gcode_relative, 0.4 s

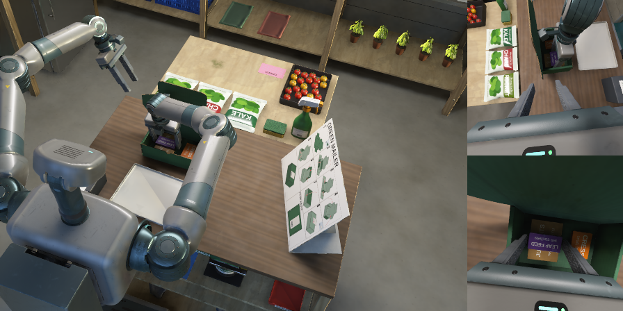R 701 58 35, 18 0 -98, 0 -100 0, 94. L 761 226 246, 0 -44 -90, -100 -2 1, 55. Base. Camera -430 -503 1529, 61 15 -78, 32 -95 7

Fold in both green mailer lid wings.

T1 G91 G1 X0.4 Y0.5 Z25.4
